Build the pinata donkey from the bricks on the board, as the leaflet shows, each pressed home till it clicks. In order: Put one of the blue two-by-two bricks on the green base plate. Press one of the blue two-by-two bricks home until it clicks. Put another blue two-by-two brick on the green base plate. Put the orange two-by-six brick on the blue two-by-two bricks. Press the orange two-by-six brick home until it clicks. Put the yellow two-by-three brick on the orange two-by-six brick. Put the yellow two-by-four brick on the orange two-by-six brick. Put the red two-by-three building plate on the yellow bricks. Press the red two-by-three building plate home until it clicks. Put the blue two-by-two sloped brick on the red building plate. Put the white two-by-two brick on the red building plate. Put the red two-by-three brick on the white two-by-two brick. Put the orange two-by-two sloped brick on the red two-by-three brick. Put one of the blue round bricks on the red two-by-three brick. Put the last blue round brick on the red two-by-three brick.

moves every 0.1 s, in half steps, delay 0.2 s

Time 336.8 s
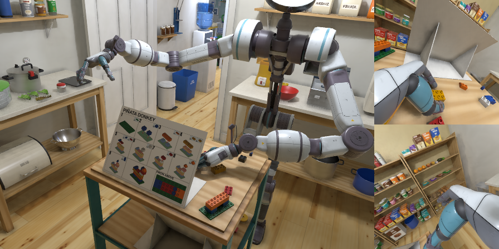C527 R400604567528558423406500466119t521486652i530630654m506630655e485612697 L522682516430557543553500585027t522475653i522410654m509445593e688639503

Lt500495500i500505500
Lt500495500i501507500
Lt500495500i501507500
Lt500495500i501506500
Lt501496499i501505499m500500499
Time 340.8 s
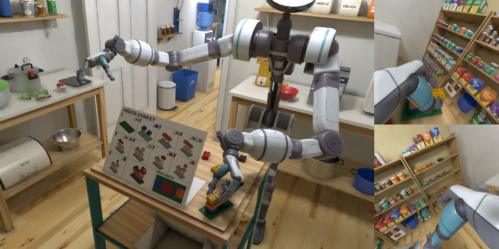C527 R400604567528558423406500466119t521486652i530630654m506630655e485612697 L539669444437557447435499576013t522465653i523420655m509444578e666652515

hold
L500500500502498498500
L498502500502496498500
L498502500
L500504500
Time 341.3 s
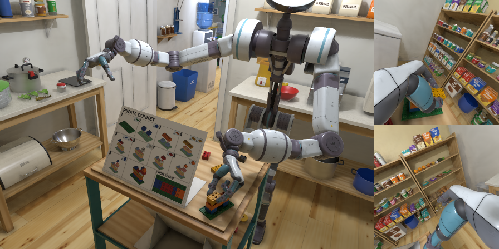C527 R400604567528558423406500466119t521486652i530630654m506630655e485612697 L539669444439558446434499575013t522465653i523420655m509444578e665652515

L500504500
L500504500
L500506502
L500506502
L500510502
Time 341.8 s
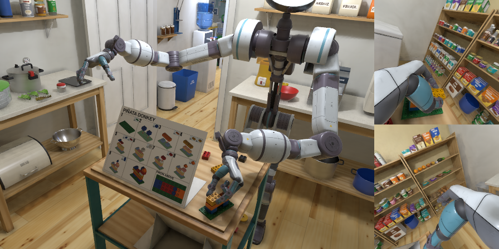C527 R400604567528558423406500466119t521486652i530630654m506630655e485612697 L539670444439558446433499575013t523465653i524420655m509444578e664652516

L500514500
L500516500498500498500
L498520500
L498522500498500496500t499480494
L498524500498500496500e496500498
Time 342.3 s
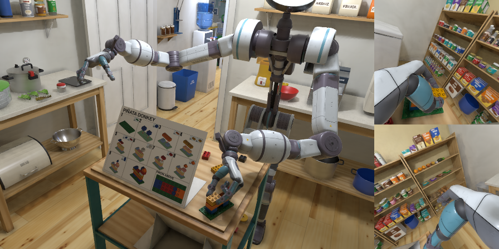C527 R400604567528558423406500466119t521486652i530630654m506630655e485612697 L539671444439557445434501575013t525465653i524419655m509444578e664653516

L498526500496500494500
L498528498
L498526498
L498516498
L498510498502500500500
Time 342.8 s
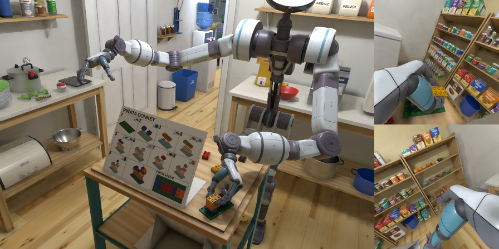C527 R400604567528558423406500466119t521486652i530630654m506630655e485612697 L539673444440557444434504575013t526465653i524419655m509444578e664653516

L498506498504500500500
L498504498
hold
L498506498502500500500
hold
hold
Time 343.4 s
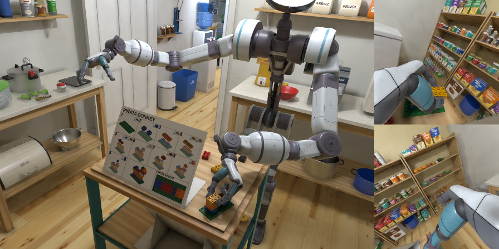C527 R400604567528558423406500466119t521486652i530630654m506630655e485612697 L539673444440558444434503575013t525465653i524419655m509444578e664653516

L500504498504500502500t499490498i501511498
L500500498506500504500t501500500i500501500
Lt501500500i500499500
L498500500t501500500
L498498500i500499500
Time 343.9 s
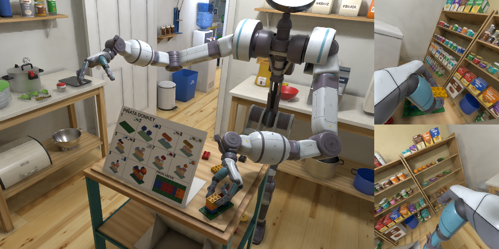C527 R400604567528558423406500466119t521486652i530630654m506630655e485612697 L539673444439558446433499574015t524467653i523419655m509444578e665653516

L500494500t500501500
L500488500t500504499i500495499m500500501
L502480502t498509499i499490499m500501506
L506464508t497511500i498489500m500500507e505490490
L511456519m500500507e511490489
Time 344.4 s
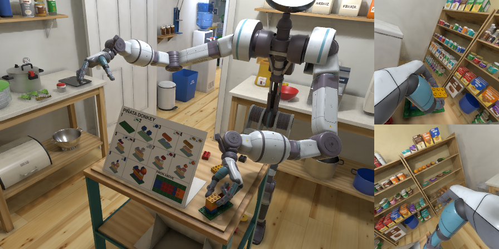C527 R400604567528558423406500466119t521486652i530630654m506630655e485612697 L539671444439558446433499575020t525470653i523415655m509444579e664653516

L512468537502500498500m500500507e512498497
L512494561504502494500t499501500m500501506e514512509
L513510591505506490500m500501505e517522519
L517516615505508488500e521526525
L522520632507510486500e522526529
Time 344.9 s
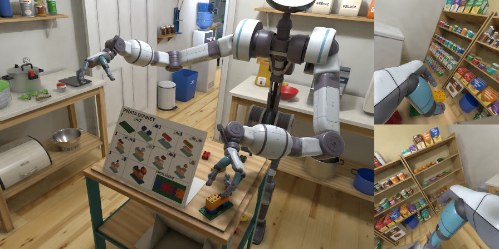C527 R400604567528558423406500466119t521486652i530630654m506630655e485612697 L541665454439560448434499575034t522479653i521405655m509445591e668654516

L528518636509510486500e522526531
L534514636509510486500e522526531
L540510635511510487500e522526531
L543506627511508487500e520524529
L541504617511508489500e516522527
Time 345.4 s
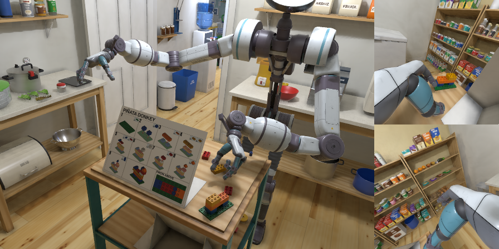C527 R400604567528558423406500466119t521486652i530630654m506630655e485612697 L548669487442569456441502581033t522479653i521405655m509446592e674660524

L535508592508506492500e515518525
L524512564e511516521
L506526528502500498500e503510516
L492540508502500498500e499508512
L488532497
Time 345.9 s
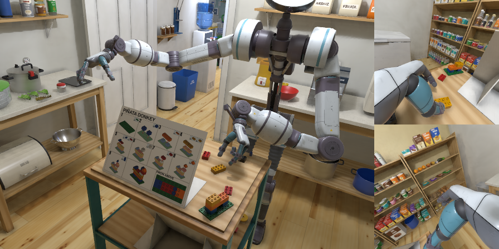C527 R400604567528558423406500466119t521486652i530630654m506630655e485612697 L557670510445575463445500583033t522479653i521405655m509446592e677665530

hold
hold
hold
hold
L488504493t500496500i501505500
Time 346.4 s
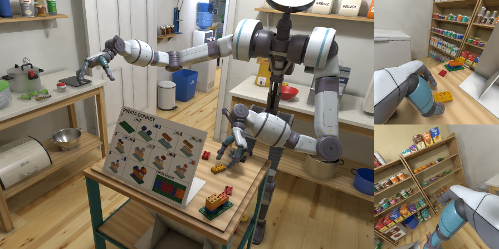C527 R400604567528558423406500466119t521486652i530630654m506630655e485612697 L555675510445576464445500583033t522479653i521405655m509446592e677665531

L477508485t500495500i501506500
L469514480t500495500i501506500
L471520482t500496500i501506500
L479524487t500496500i501506500
L486522491i500506500e494500500
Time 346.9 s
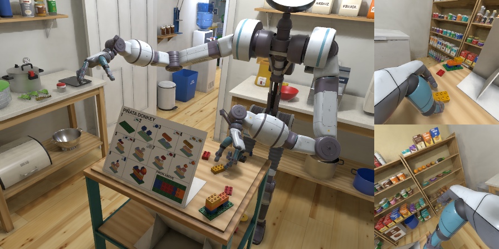C527 R400604567528558423406500466119t521486652i530630654m506630655e485612697 L551677508445576464445500583026t522474653i522411655m509446592e673665531

L494516496t499496500i500506500e498498498
L496508498t499496500i500506500
Lt500496500i501506500
L500502500t500499500i500502500
Lt501493498i501508497m500500499
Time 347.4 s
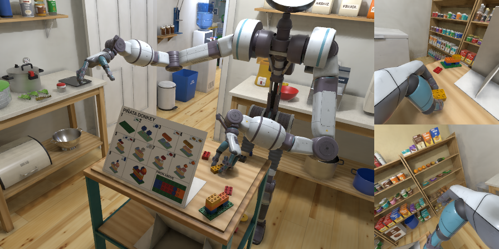C527 R400604567528558423406500466119t521486652i530630654m506630655e485612697 L548681506445576464445500583016t521470653i523420655m509446592e672665531

Lt501485496i502515495m500500496
Lt501480495i503520494
Lt502480495m500500496
Li503519494m500500496
Lm500500496
Lm500500496
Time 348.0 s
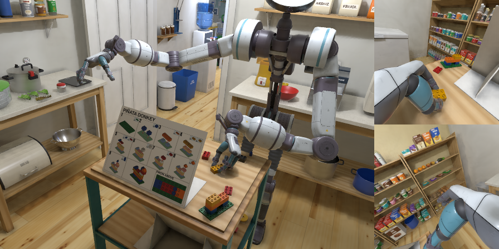C527 R400604567528558423406500466119t521486652i530630654m506630655e485612697 L548682506445576464445500583014t521468653i523422655m509446588e673665531

L500488500
L500464498t502480495m500500496
L499446488e487488483
L500446474500498500500m500500497e485482475
L499454446500494500500m500499498e488478471
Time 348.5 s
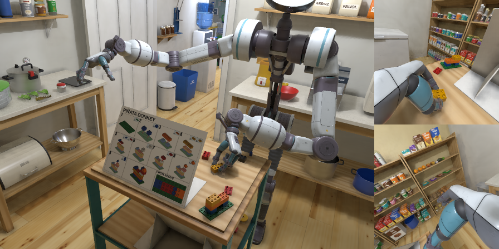C527 R400604567528558423406500466119t521486652i530630654m506630655e485612697 L548677506445575464445500583014t521468653i523423655m509446582e671664530

L499458418500492500500e490474465
L500462396500492500500e492470461
L501466384500492500500e494468460
L501470378500490500500e494466462
L501474374500490500500e492464461
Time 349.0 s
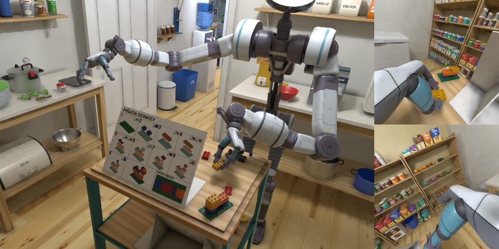C527 R400605567528558423406500466119t521486652i530630654m506630655e485612697 L548666487447576461440500580015t521468653i523423655m509445579e669658521

L501484382500492500500e492468467
L500490396498492500500e492474471
L499498418498494500500
L499510444
L498526468
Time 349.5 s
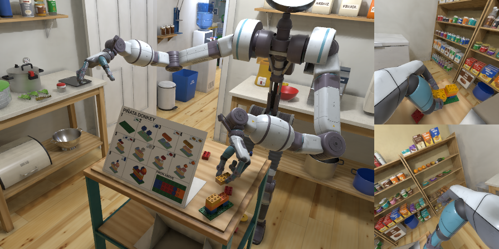C527 R400604567528558423406500466119t521486652i530630654m506630655e485612697 L548661458451576457434500576015t521468653i523423655m509445579e667650513

L497538486
L496538496
L498520500
hold
hold
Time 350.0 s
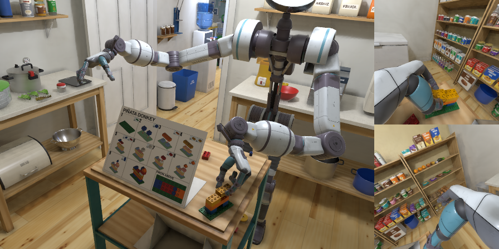C527 R400604567528558423406500466119t521486652i530630654m506630655e485612697 L548668452451576457434500575015t521468653i523423655m509445579e667652514

hold
L500502498500494502500e490496497
L498502496502488502500
L498502496502490500500
L498504496
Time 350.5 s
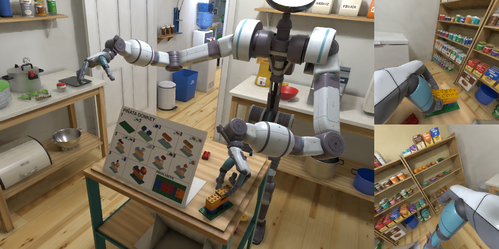C527 R400604567528558423406500466119t521486652i530630654m506630655e485612697 L548668452452575455431499573015t521468653i523423655m509445579e665651514

hold
L500502500
L500504500
L500508500
L500510500
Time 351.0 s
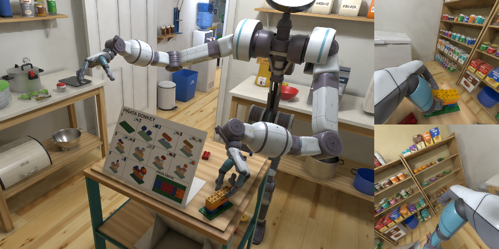C527 R400604567528558423406500466119t521486652i530630654m506630655e485612697 L548669451453576455430499571015t521468653i523423655m509445579e664652515

L500514502498500500500
L500518502498500498500
L500522500498500496500
L498524500498500496500
L498528500498500494500
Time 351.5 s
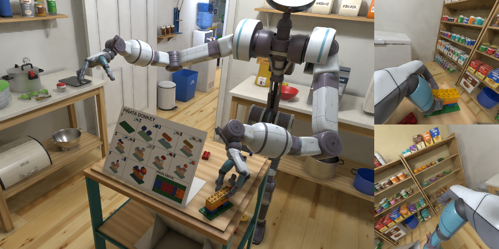C527 R400604567528558423406500466119t521486652i530630654m506630655e485612697 L548670451453575453430501571014t522468653i524423655m509445579e664652515

L498526500498500494500
L498528500498498496500
hold
hold
L498510498502500498500
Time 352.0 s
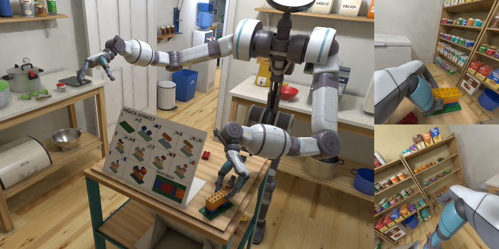C527 R400605567528558423406500466119t521486652i530630654m506630655e485612697 L548673451455575451430504571014t524468653i524422655m509445579e664653516

L498506498504500500500
L498504498
hold
hold
hold
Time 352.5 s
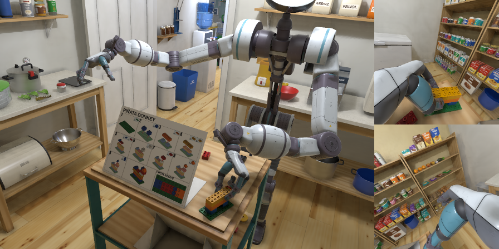C527 R400604567528558423406500466119t521486652i530630654m506630655e485612697 L548672451455575452430503571014t523468653i523422655m509445579e664653516

hold
Lt500484496i503516495
Lt499495500i500499501m500500501
Lt498518503i498474503m500500502
Lt498537501i498458500m499499509
Lt499542498i499457497m499501513
Li500474495m500501510
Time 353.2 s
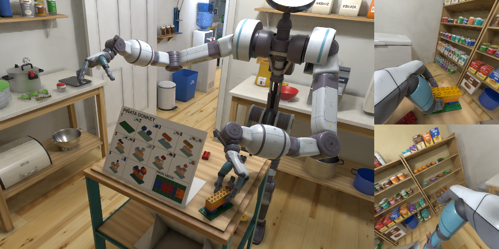C527 R400604567528558423406500466119t521486652i530630654m506630655e485612697 L548673451455576452430503571044t522485656i522398658m509445583e664653516

Lt500513497i500488497m500501505
Lm500500502
hold
hold
L504480502502506500500t500497501i500504501e513490487
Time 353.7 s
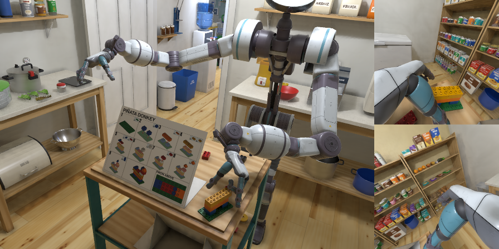C527 R400604567528558423406500466119t521486652i530630654m506630655e485612697 L548673451455576452430503571085t521514652i522372653m508446593e664653516

L506460504502514498500t500494501i500508501e525482477
L508458500504530496500t500491501i500510501e550476471
L506478498506546494500t500490500i500508499e568474470
L506488494506554492500t500490500i500506499e580468467
L506486494504556492500t500489500i500506499e580462467
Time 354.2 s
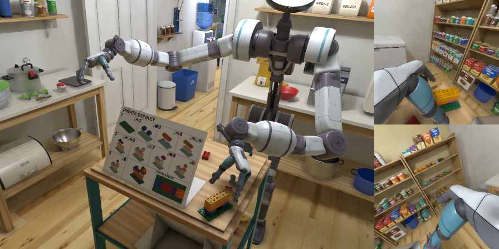C527 R399604567528557423406500466119t521486652i530630654m506630655e485612697 L548667452449578463444502583068t522504653i522385655m508446593e672648511

L506486494504558492500t500489500i500508500e576456466
L504488498504558492500t500490499i500510496e572454466
L504488498504558492500t500490493i500511490e564450468
L502488498502558492500t502489485i502510485e556448469
L504488498502558492500t502490483i502509485e548444469
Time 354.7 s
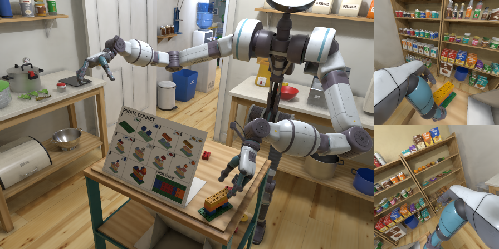C527 R400604567528558423406500466119t521486652i530630654m506630655e485612697 L549664452445583492490502599044t522487651i522400650m508446593e689638502

L504494502502558492500t501495489i501503492e540446470
L504498504500556492500t501495494i501503496
L502496504498556492500t501496497i500499503m500500499
L502498506498556492500t501490496i500506501m500500497
L502498504498558494500t500500499i500502498m500500499e508446472
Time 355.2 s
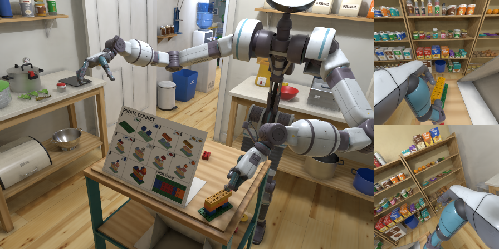C527 R400604567528558423406500466119t521486652i530630654m506630655e485612697 L550663454455588517538501593027t524475634i524408637m508446593e697625495

L502500506496558494500t500501500m500500501
L502498506494556494500t500502501i501501498
L502498506494556494500t500500501i500499500
L500498506494556496500i500500501
L500498508494556496500i500499500
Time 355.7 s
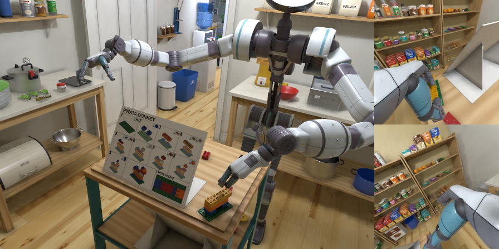C527 R400604567528558423406500466119t521486652i530630654m506630655e485612697 L551662457474592530577501564024t524472633i525411635m508446593e696614490

L499500512494556496500
L499500512492556496500
L499500512492556498500
L499498510492556498500e448490491
L499498512492556498500e446488491
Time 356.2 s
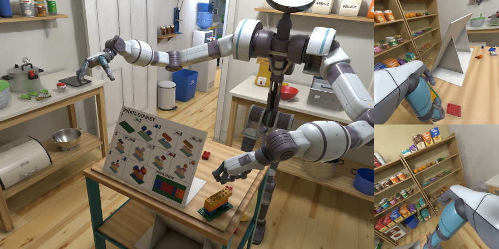C527 R400604567528558423406500466119t521486652i530630654m506630655e485612697 L552662460493594532598501520024t524472633i525410635m508446593e687613488

L499500512490556499500e446490493
L503502518492552500500
L510508533494534500500
L515514545498516498500
L516514535
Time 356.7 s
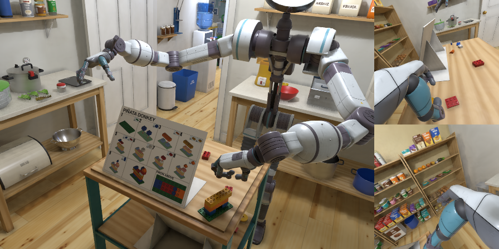C527 R399604567528558423406500466119t521486652i530630654m506630655e485612697 L553663464505597525597501477024t524472633i525410635m508446593e677611487

hold
hold
hold
hold
hold
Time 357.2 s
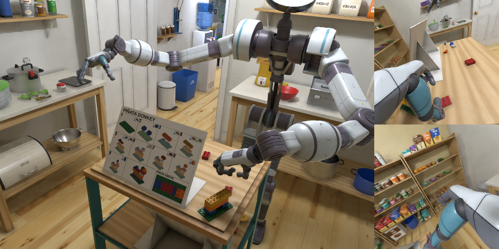C527 R400604567528558423406500466119t521486652i530630654m506630655e485612697 L555665469507597525597500475024t524472633i525410635m508446593e679613487

hold
hold
hold
hold
R500512500e502512494 L500512502e498522506
R500534500502500498500e503542484 L502536504502500498500e493574516
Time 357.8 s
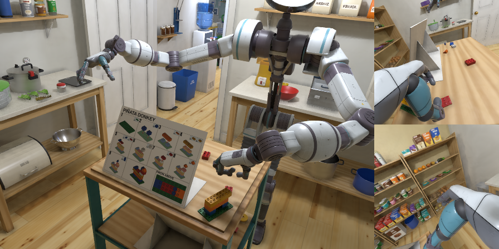C527 R400604567528558423406500466119t521486652i530630654m506630655e485612697 L555664469507597525597500475024t524472633i525410635m508446593e679613487

R500558498504500498500e503570478 L504560506504500498500e489620519
R498566496e503586476 L502568504e487636517
R498546498e503584478 L498546496e487618513
R500530502e501574480 L496526496e483600509
R502516502496500502500e497564482 L498512498496500502500e484586505
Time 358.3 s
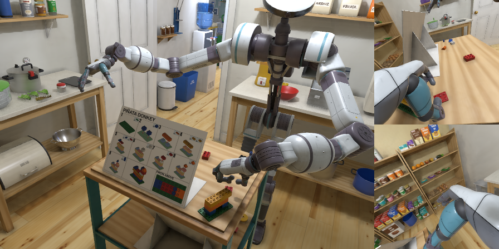C527 R399616567529559425406502466119t521486652i530630654m506630655e486628692 L555677470507596527597500475024t524472633i525410635m508446593e677638491

R502498502e497544482 L496494498e482556505
R500488500 L496488496e486522505
hold
L502508500
hold
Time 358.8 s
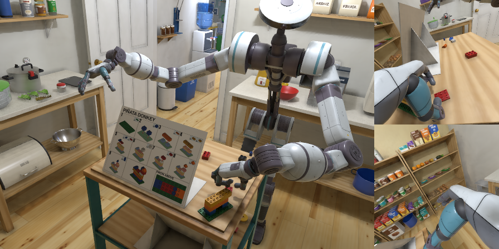C527 R399617567528558423406500466119t521486652i530630654m506630655e485637689 L554677468506597525597501475024t524472633i525410635m508446593e674650493

hold
L501510510498502500500
L503522518
L503532518
L503536510
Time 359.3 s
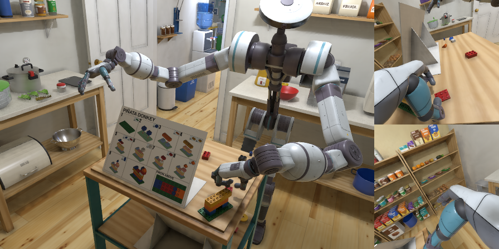C527 R400618567528558423406500466119t521486652i530630654m506630655e485637689 L555679470507597525597500474024t524472633i525410635m508446593e674652493

L502536506
L502530504
L500518500
L500512500
hold
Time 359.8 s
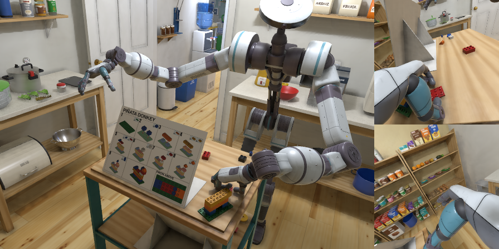C527 R400618567528558424406500466119t521486652i530630654m506630655e485637689 L555687472507597525597500474024t524472633i525410635m508446593e675654496

hold
hold
Lt500496500i500503500
Lt500495500i500505500
hold
R500500500 Li500504500
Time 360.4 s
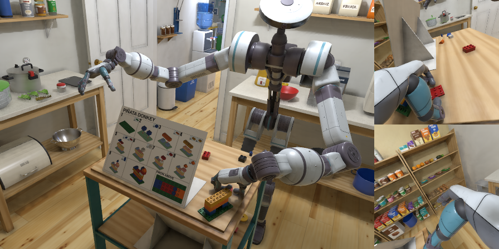C527 R400618567528558424406500466119t521486652i530630654m506630655e485637689 L555688472507597525597500474022t525471633i525412635m508446593e675655496

Li500504500
Li500504500
Lt499497500i500504500
Lt499497500i500504500
Lt500501500i500500501
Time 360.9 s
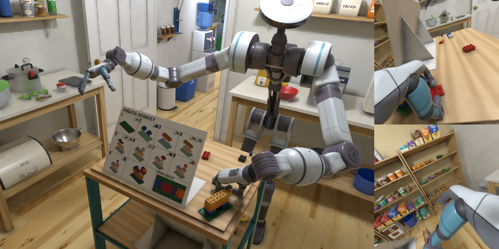C527 R400618567528558423406500466119t521486652i530630654m506630655e486637689 L555688472507597525597500474015t525467633i526419635m508446593e675655496

Lt500499499i500502499m500500498
Lt500498499m500500496
Lt500496500i501503499
Lm500500496
Lm500500496
hold
L500504500t500498499m500500498
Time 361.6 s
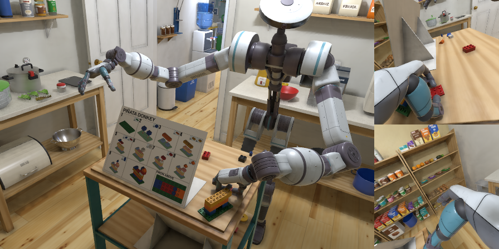C527 R400618567528558423406500466119t521486652i530630654m506630655e486637689 L555688472507597525597500474013t525466633i526420635m508445588e675655496

hold
L500500500
L498476500500502500500
L498444498500506500500
L493408490500524500500t500496499i500505498m500500498
L489396483500542500500t500497499m500500497
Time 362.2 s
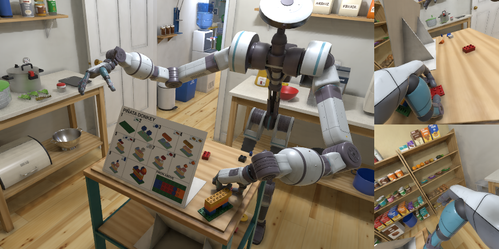C527 R400618567528558424406500466119t521486652i530630654m506630655e485637689 L555685472507597525596500474013t525466633i526420635m508445585e675653494

L478406469500548500500i500504499
L469430452500546498500m500499498
L458458433502544498500t500496498i501505498m500499498
L453478421500546498500t500495498i501506498m500499497
L453498421500540498500
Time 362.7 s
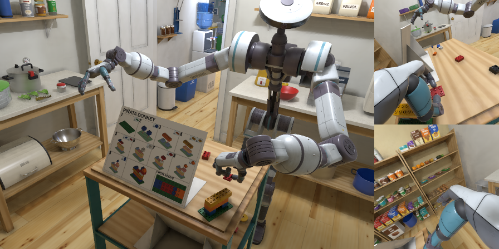C527 R400618567528558424406500466119t521486652i530630654m506630655e485637689 L551663464514597521582500443013t525466633i526420636m509445582e654636486

L456506431498530498500t500494498i501507497e384400495
L471522450498518498500m500500499e418422499
L486534469
L497538488
hold
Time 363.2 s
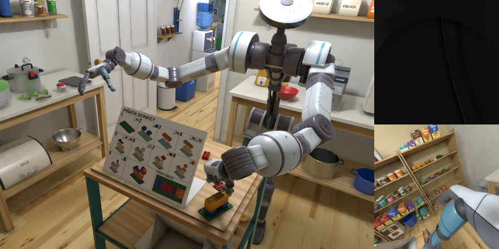C527 R399618567528558424406500466119t521486652i530630654m506630655e485637689 L541665448520596518564501423014t524466634i526420635m509444579e628617485

hold
Lt501496498i501505498
L500502502498500500500t500497499i500503499m500500501
Lm500501502
Lm500501503
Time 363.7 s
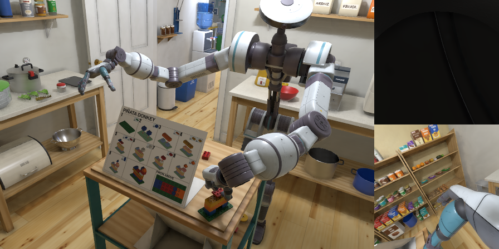C527 R400618567528558424406500466119t521486652i530630654m506630655e486637689 L541668447520597517564500423014t525466634i526420635m509444579e628618485

hold
hold
L500500500502500498500
L500502500504500492500
L500502500507500490500
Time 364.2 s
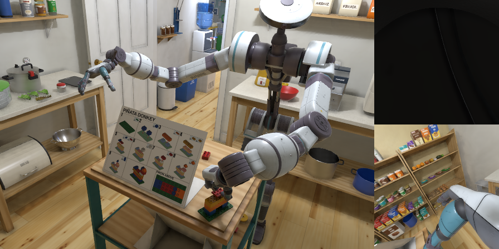C527 R400618567528558424406500466119t521486652i530630654m506630655e485637689 L541668447520597516564500423013t524466634i526420636m509445582e628618485

L500502500509500488500
L500502500507500490500
L500504500
Lm500500501
hold
